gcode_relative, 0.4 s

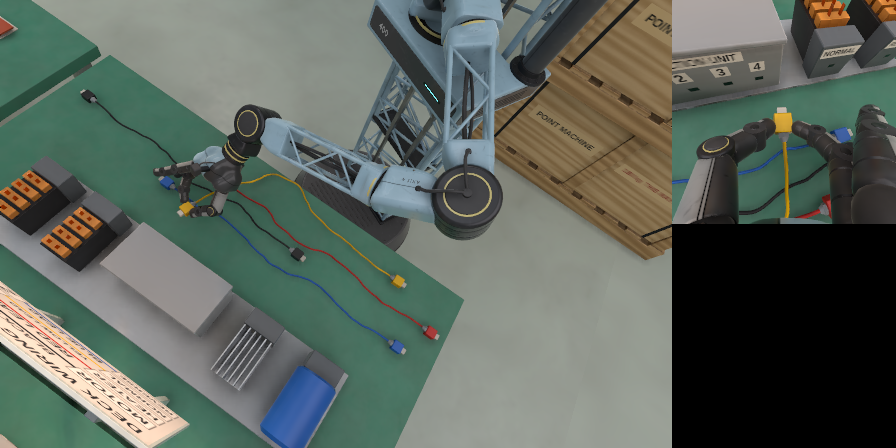R 727 39 931, 68 4 -74, 14 -99 7, 20, tips 0 -23 175, 30 105 172, 0 20 177, -30 100 175. Base. Camera 787 493 1825, -37 -25 -90, -84 50 21

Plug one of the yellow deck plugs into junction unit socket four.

G91 G1 X25.8 Y22.9 Z-13.3 A0.1 B0.3 C8.7 S5.1
